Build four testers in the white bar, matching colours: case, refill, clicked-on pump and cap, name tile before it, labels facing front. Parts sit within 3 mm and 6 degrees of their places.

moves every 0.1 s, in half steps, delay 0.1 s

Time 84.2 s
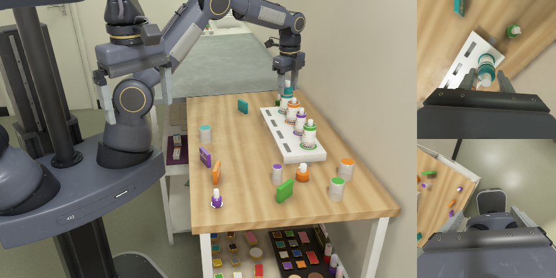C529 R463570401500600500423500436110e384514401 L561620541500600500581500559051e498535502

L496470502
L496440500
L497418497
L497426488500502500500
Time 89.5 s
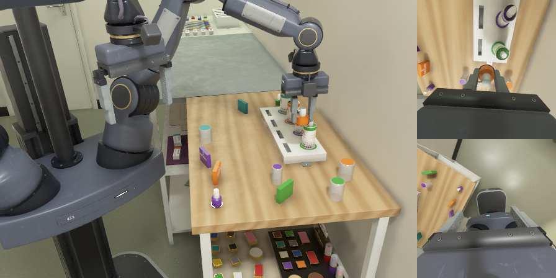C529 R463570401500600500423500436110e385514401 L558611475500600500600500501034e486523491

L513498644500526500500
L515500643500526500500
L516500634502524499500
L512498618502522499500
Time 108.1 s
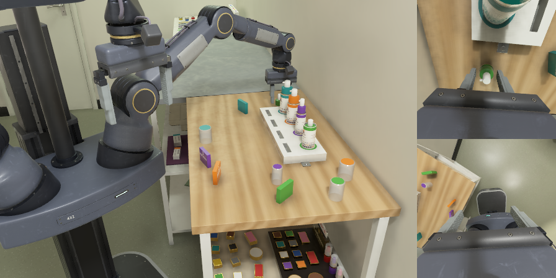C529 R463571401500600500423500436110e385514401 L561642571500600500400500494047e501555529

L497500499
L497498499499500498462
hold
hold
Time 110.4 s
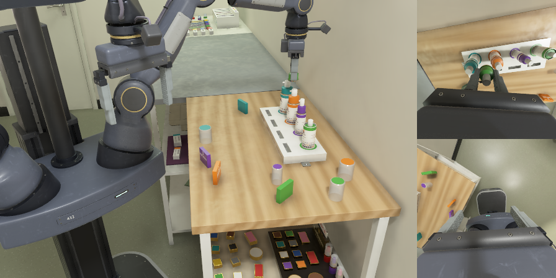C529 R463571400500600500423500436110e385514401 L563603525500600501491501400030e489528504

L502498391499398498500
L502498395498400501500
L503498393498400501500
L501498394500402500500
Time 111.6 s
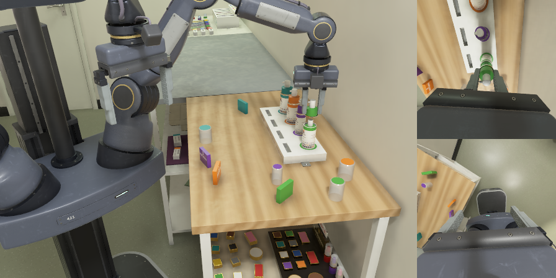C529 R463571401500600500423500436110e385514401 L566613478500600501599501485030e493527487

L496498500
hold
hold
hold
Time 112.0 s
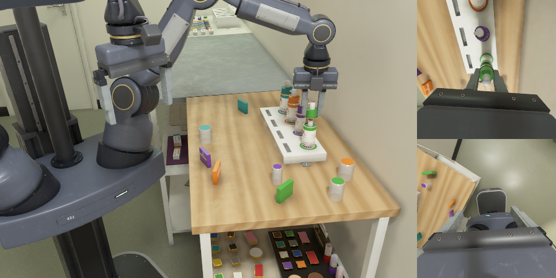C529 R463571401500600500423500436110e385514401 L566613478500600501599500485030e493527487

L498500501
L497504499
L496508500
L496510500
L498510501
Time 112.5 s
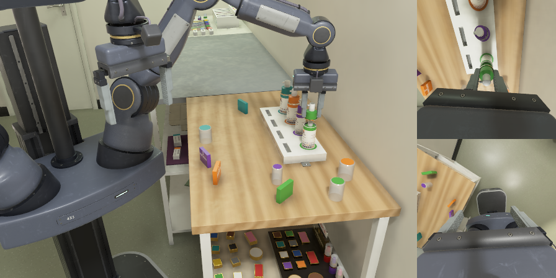C529 R463571401500600500423500436110e385514401 L565614478499600501599501485030e493527487

L498508501
L497506499
L496506500
hold
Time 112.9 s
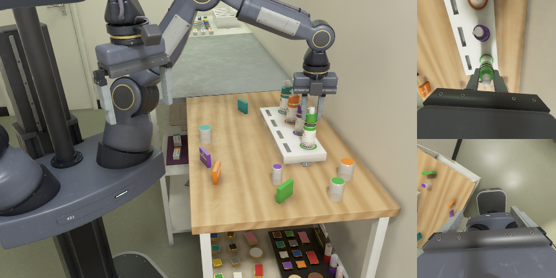C529 R463571401500600500423500436110e385514401 L566617478500600501599501485030e493528487

hold
hold
L498506501
L498514501
L498520501
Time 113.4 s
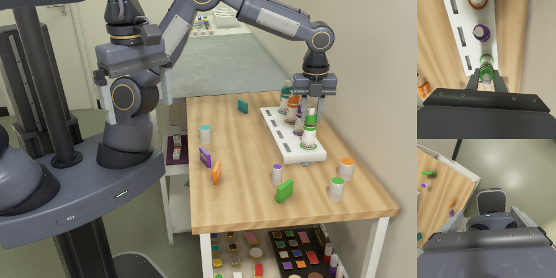C529 R463571401500600500423500436110e385514401 L565618478500600501599500485030e494528487

L497520499
L497524499
L497532499
hold
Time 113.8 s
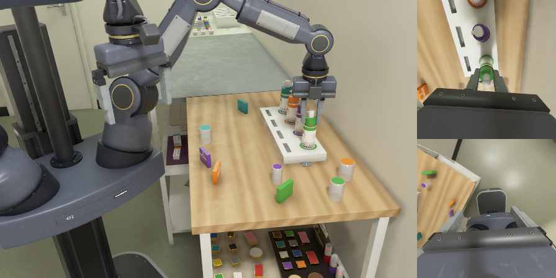C529 R463570401500600500423500436110e385514401 L566619478500600500599500485030e495529486

L497528499
L497518499
L497504499
L497492499
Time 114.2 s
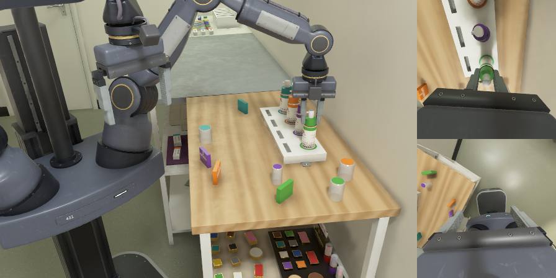C529 R463571400500600500423500436110e385514401 L565619478500600500599500485030e495529486

L497482499
L496480500
hold
hold
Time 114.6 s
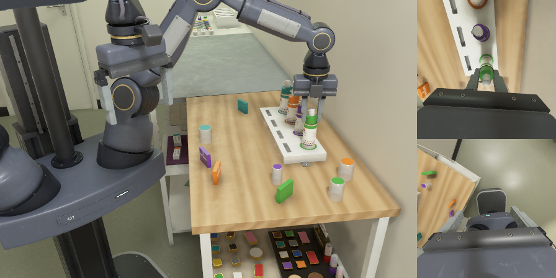C529 R463571401500600500423500436110e385514401 L566617478500600501599501485030e494528487

hold
hold
L498506501
L498514501498500501514
L496512502
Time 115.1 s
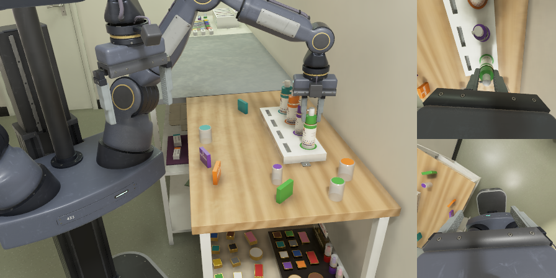C529 R463570401500600500423500436110e385514401 L566619478500600500599500485030e494528487

L496504500
hold
L497496499
L498484501
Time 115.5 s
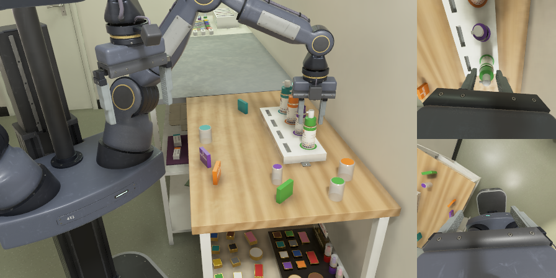C529 R463571401500600500423500436110e385514401 L565620478499600500599501485044e494529487

L498466501
L498438501
L497418499500498500512
L503428488
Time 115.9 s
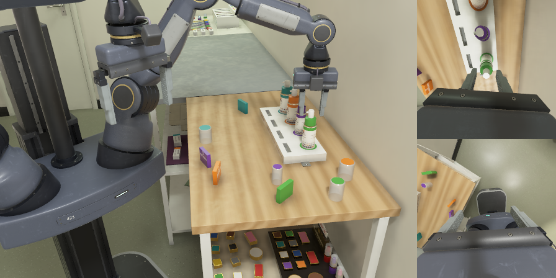C529 R463571401500600500423500436110e385514401 L566611478499600500599500485044e493527487

L512458468
L533500432
L551532400
L559564380501502497500e571570434
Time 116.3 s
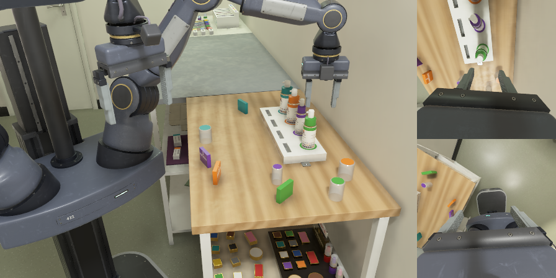C529 R463571401500600500423500436110e385514401 L571605468499600500599501486056e494528484

L557584381
L540590415499500498500
L523586445
L510560478
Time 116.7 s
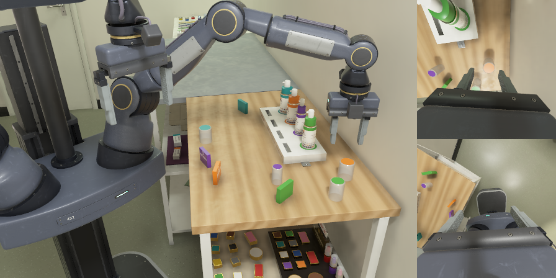C529 R463571400500600500423500436110e385514401 L581622447499600500599501485056e507544471

L501534493
L498512501
hold
hold
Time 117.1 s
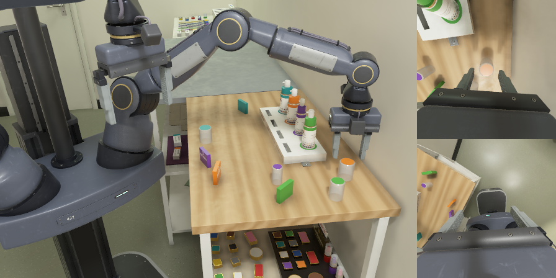C529 R463570401500600500423500436110e384514401 L582629445500600500599500485056e510548468

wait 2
L497500499
L497506499
L497520499
L497534499
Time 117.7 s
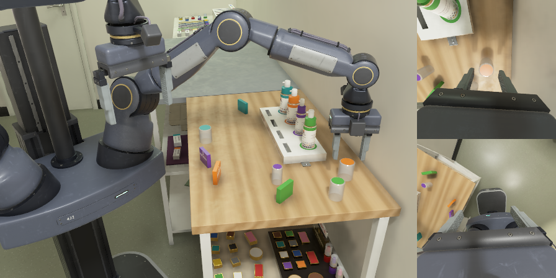C529 R463571401500600500423500436110e384514401 L582630445500600500599500485056e510549468

L497540499
L496538502500500500495
L496526502
L496514502
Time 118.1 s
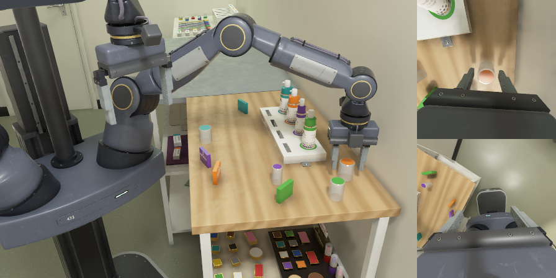C529 R463571401500600500423500436110e384514401 L582639445500600500599500485055e512551467

L498502501499500498495
hold
L497498499500500500495
L497498499
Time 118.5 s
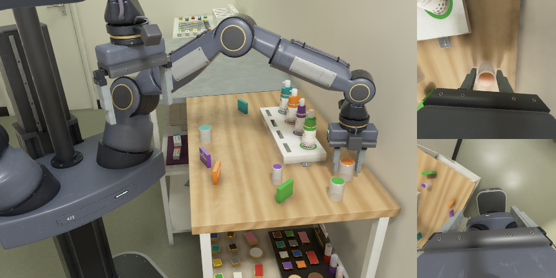C529 R463571401500600500423500436110e384514401 L582640445500600500599500485041e512552467

L497498499500500500495
hold
L496496502500500500495
L496486502
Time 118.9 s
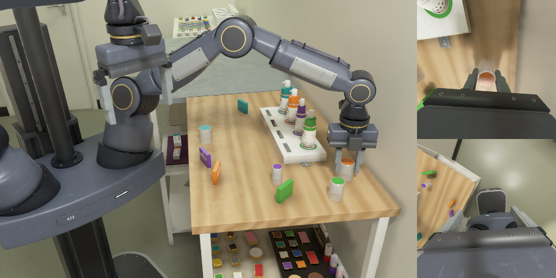C529 R463571401500600500423500436110e384514401 L582640445500600500599500485037e512552467

L496470502500500500495
L495438509500504500500
L492408526500508500505
L483382563500520500500
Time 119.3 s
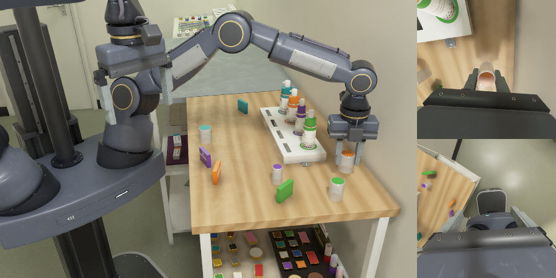C529 R463571400500600500423500436110e384514401 L582631446500600500599500483037e511550468

L472380597500534500500
L466382622500542500500
L464390631500546500505
L463416638502548499500
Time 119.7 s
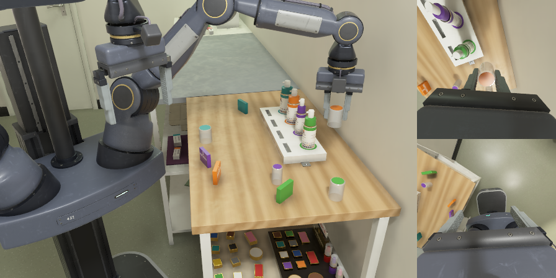C529 R463571401500600500423500436110e384514401 L577607468500600499591499459036e502535480

L462452637503548501500
L463478638501548502500
L462492637500548500500
L463498634500548500500
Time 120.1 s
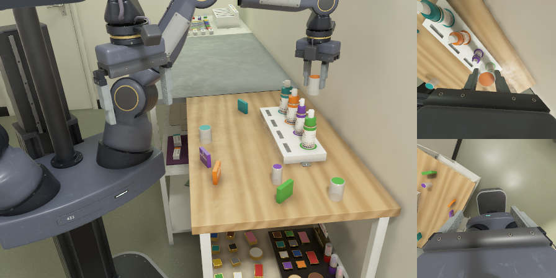C529 R463571401500600500423500436110e385514401 L569598496500600499572500431036e492527493

L466500622502544499500
L475506589502532499500
L484514551500520500500
L491520524
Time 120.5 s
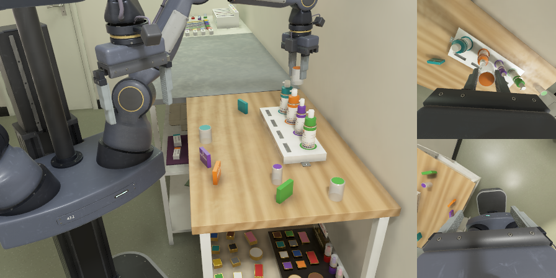C529 R463571401500600500423500436110e385514401 L563599518500600499551499414036e488526501

L495522509
L498514501502500499500
L497504499
hold
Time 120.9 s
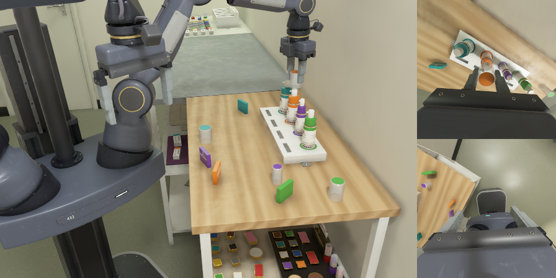C529 R463571401500600500423500436110e385514401 L563603520500600500549500413036e488526502

hold
hold
L497502497498502501500
L495510498
L495520498
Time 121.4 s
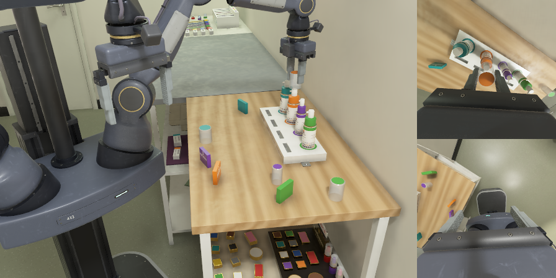C529 R463571401500600500423500436110e385514401 L563603520500600499548500412036e488526502

L497526499
L497524499
L498520501
L496516500
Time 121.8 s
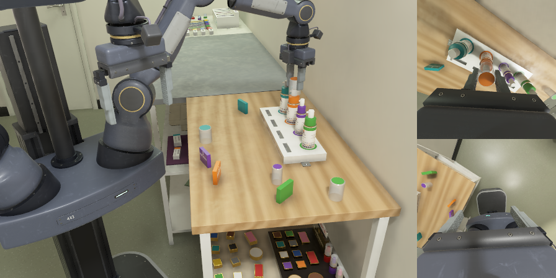C529 R463571401500600500423500436110e385514401 L563608520500600499548500412037e490527502

L496514500
L498510501
L498508501500500500505
L497504499
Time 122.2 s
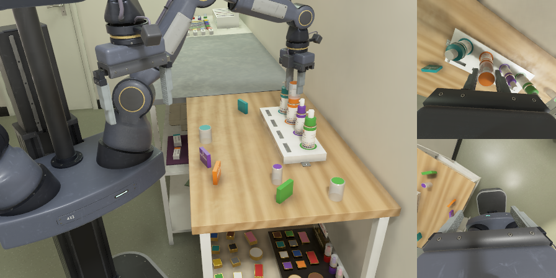C529 R463571401500600500423500436110e385514401 L563612520500600499548499412038e490528502

hold
hold
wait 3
L498508501
L498520501
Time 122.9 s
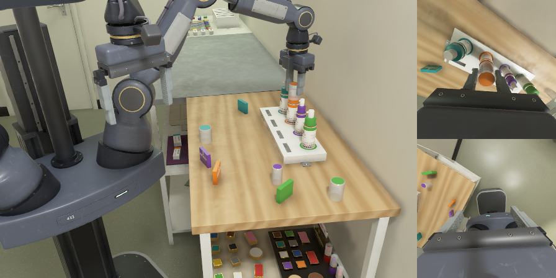C529 R463571401500600500423500436110e385514401 L563612520500600499548500412038e491528502

L496526502
L496522500
L497524499
L497530499
